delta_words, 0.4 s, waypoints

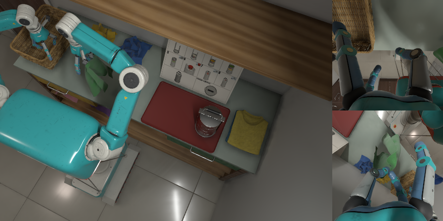R -344 931 582, 0 100 1, -91 0 41, 0, tips 0 -2 123, 75 0 122, 0 10 122, -76 0 122. L -609 1073 749, -1 100 -1, 93 1 36, 49, tips 0 31 123, 94 0 110, 0 -31 123, -94 0 110. Base. Camera 1330, 0 94 34, 100 0 0

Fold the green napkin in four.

R right 3 down 2 away 1 cw 4 open 1t500526478i501500500m500464469r500500500 L right 6 down 3 near 5 tipnear 2 ccw 2 tipright 2 open 7t500503500i503500497m500496500r497500497
